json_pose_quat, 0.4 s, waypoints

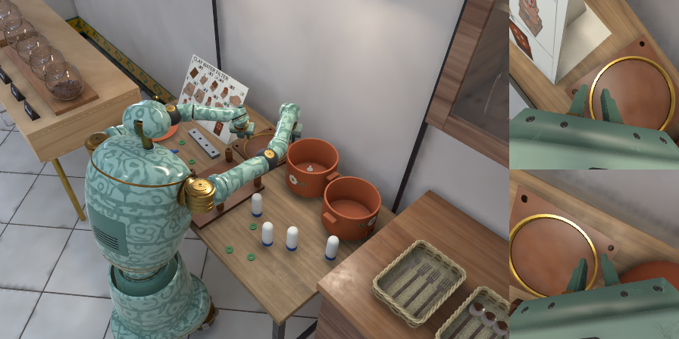R 765 -274 72, 15 5 -99, 33 -94 0, 26. L 697 -74 75, 40 14 -91, 33 -94 0, 26. Base. Camera -578 -924 1429, 59 37 -72, 52 -85 -1
{"right": {"position": [0.765, -0.274, 0.072], "rotation": [0.015, -0.983, -0.167, -0.078], "gripper": 0.026}, "left": {"position": [0.697, -0.074, 0.075], "rotation": [0.038, -0.962, -0.165, -0.213], "gripper": 0.026}, "base": [0.000, 0.000, 0.000]}

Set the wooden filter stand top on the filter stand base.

{"right": {"position": [0.765, -0.274, 0.027]}, "left": {"position": [0.696, -0.074, 0.029], "rotation": [0.034, -0.963, -0.162, -0.214]}}
